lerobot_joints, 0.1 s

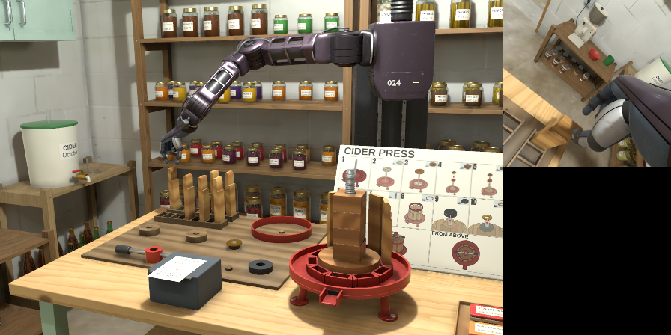R joints 86 118 -124 81 50 -50 101, 68 -707 181, -1 -1 -100, -33 -94 2, 13, tips 13 21 104, 13 58 105, 6 37 62, -8 34 55, -18 33 50. Torso joints 807. Base. Camera 1730 -333 526, -97 -7 -22, -7 100 -2
{"j1.pos": 86.3, "j2.pos": 117.6, "j3.pos": -124.1, "j4.pos": 80.7, "j5.pos": 50.3, "j6.pos": -49.8, "j7.pos": 100.6, "grip.pos": 16, "thumb_x.pos": 12.5, "thumb_y.pos": 21.4, "thumb_z.pos": 103.9, "index_x.pos": 12.6, "index_y.pos": 57.7, "index_z.pos": 105.2, "middle_x.pos": 5.7, "middle_y.pos": 36.5, "middle_z.pos": 61.6, "ring_x.pos": -8.5, "ring_y.pos": 33.7, "ring_z.pos": 55.1, "little_x.pos": -18.2, "little_y.pos": 32.8, "little_z.pos": 49.7, "t1.pos": 807.3, "forward.pos": 0.0, "left.pos": 0.0, "turn_left.pos": 0.0}

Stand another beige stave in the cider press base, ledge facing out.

{"j1.pos": 86.4, "j2.pos": 117.3, "j3.pos": -124.3, "j4.pos": 80.8, "j5.pos": 50.1, "j6.pos": -50.0, "j7.pos": 101.0, "grip.pos": 16, "thumb_x.pos": 12.6, "thumb_y.pos": 21.3, "thumb_z.pos": 103.9, "index_x.pos": 12.6, "index_y.pos": 57.6, "index_z.pos": 105.1, "middle_x.pos": 5.7, "middle_y.pos": 36.7, "middle_z.pos": 61.4, "ring_x.pos": -8.4, "ring_y.pos": 34.0, "ring_z.pos": 54.9, "little_x.pos": -18.0, "little_y.pos": 32.9, "little_z.pos": 49.8, "t1.pos": 807.3, "forward.pos": 0.0, "left.pos": -0.1, "turn_left.pos": 0.0}
